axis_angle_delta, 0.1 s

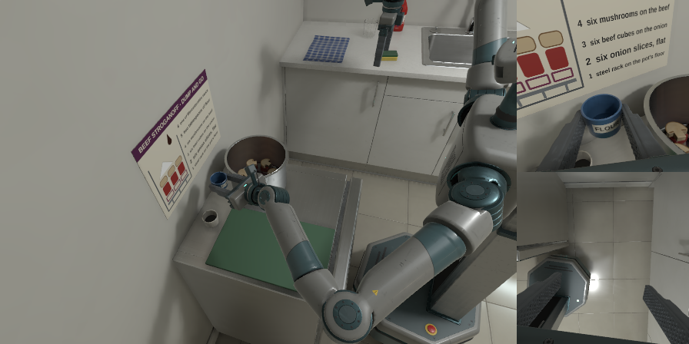R 450 -354 343, 0 0 -100, 0 -100 0, 128. L 781 365 176, 91 -20 -36, -21 -98 0, 55. Base. Camera 282 869 939, 38 -57 -73, -88 -48 -9

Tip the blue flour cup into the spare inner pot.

right position: 0.0 0.0 0.0
left position: 1.2 5.8 -3.5; rotation: 0.00 0.01 1.00 3.1; gripper: 5.0
base: 0.0 0.0 0.0
